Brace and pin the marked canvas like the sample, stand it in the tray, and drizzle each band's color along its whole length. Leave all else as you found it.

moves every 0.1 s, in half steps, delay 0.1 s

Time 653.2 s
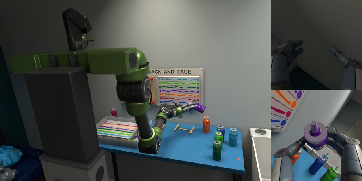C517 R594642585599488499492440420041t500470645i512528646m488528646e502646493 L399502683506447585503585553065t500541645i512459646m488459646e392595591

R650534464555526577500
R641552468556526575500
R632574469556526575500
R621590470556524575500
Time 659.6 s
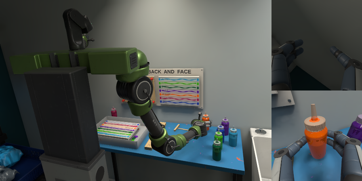C517 R604672591567524570573493432042t500470645i512529646m488529646e515646483 L400502683506447585503585553065t500541645i512459646m488459646e392595591

R353460539478484445500
R342472541475482441500
R341476543475484440500
R341478543475484440500
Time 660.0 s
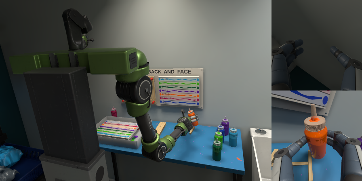C517 R579666598566512574571460442042t500470645i512529646m488529646e502650478 L399502683506447585503585553065t500541645i512459646m488459646e392595591

R342478541475482440500
R342478541473482439500
R344478542473482439500
R344478542473482439500
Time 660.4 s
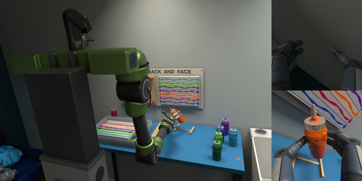C517 R552663606561501579556429457042t500470645i512529646m488529646e494651474 L399502683506447585503585553065t500541645i512459646m488459646e393595591

R344476542473482439500
R344478542473484439500
R344480542473484439500
R344482542473484439500
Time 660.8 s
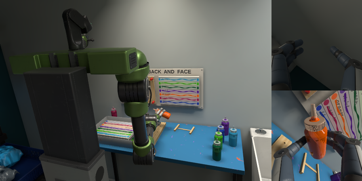C517 R525659614552494585530408475042t500470645i512529646m488529646e490651476 L399502683506447585504585553065t500541645i512459646m488459646e393595591

R344486542473482439500
R344490542473482439500
R344494542473482441500
R344496542473484441500
